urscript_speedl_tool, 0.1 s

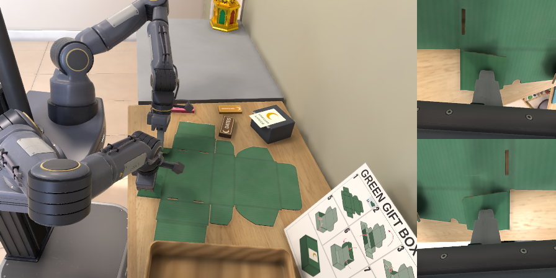R -104 806 715, 2 94 33, -6 33 -94, 0. L -94 806 882, -2 94 -33, -6 -33 -94, 0. Base. Camera 842, 6 65 76, 100 -9 0

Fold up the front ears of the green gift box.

speedl(in_tool([0.006, 0.009, 0.060, 0.08, -0.01, 0.00]), a=5) # right
rq_move(255) # right
speedl(in_tool([0.000, -0.004, 0.059, 0.00, 0.00, 0.00]), a=5) # left
rq_move(255) # left
set_base([0.000, 0.000, 0.00])
